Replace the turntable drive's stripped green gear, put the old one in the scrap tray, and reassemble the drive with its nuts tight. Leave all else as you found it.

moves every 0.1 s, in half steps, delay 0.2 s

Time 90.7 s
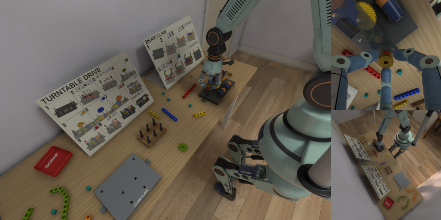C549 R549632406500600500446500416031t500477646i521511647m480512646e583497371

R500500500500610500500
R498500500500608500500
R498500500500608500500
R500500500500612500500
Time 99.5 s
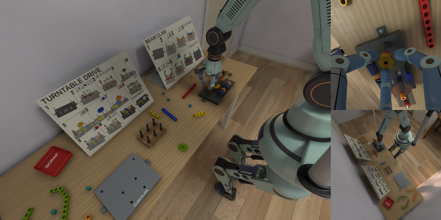C549 R549632406500600500531500595033t500475647i522512647m479512647e583497371

R500500500500610500500
R500500500500608500500
R500500500500610500500
R500500500500608500500
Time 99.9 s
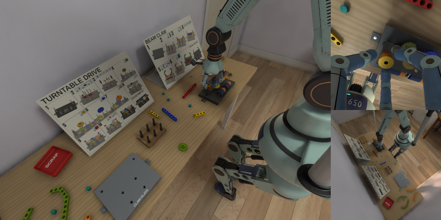C549 R549632406500600500586500551033t500475647i522512647m479512647e583497371

R500500500500608500500
R500500500500610500500
R500500500500602500500
R500500500500562500500
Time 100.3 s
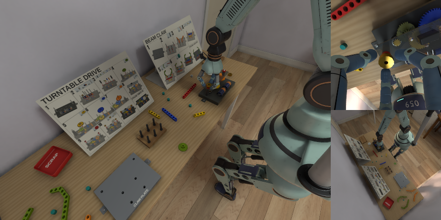C549 R549632406500600500596500472033t500475647i522512647m479512647e583497371

R500500500500522500500
hold
hold
R500500500500498500500t500506500i495497500m506497500
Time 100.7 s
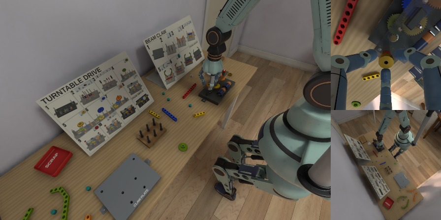C549 R549632406500600500584500446033t500475647i522512647m479512647e583497371

R500500500500496500500t500504499i498499499m502499499
R500500500500494500500t500506498i492496497m508496497
R500500500500494500500t500505500i496498500m505497500
R500500500500494500500t500503501m503499501
